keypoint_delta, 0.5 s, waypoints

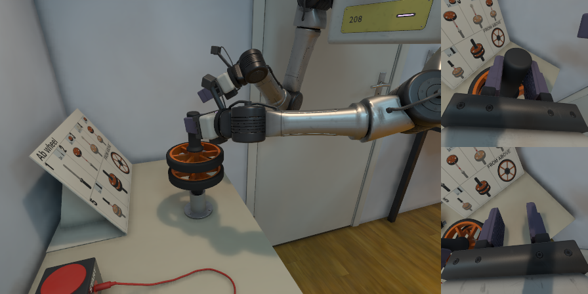R -50 151 761, -84 50 21, 25 0 97, 36. L -68 190 587, -72 19 67, 68 0 73, 33. Base. Camera 475, -1 40 91, 100 1 0

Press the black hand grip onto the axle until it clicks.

R500500500 L500507500497500496503500504 B501500500
